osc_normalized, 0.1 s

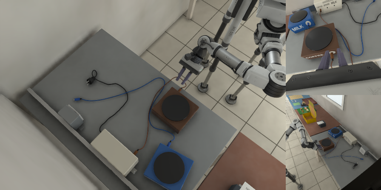R 590 -346 114, 71 -27 -65, -36 -93 -1, 24. Base. Camera 1191 -330 1247, -37 -14 -92, -34 94 -1

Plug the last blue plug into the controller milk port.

[0.000, 0.000, 0.000, 0.000, 0.000, 0.000, 0.57, 0.022, -0.076, 0.000]
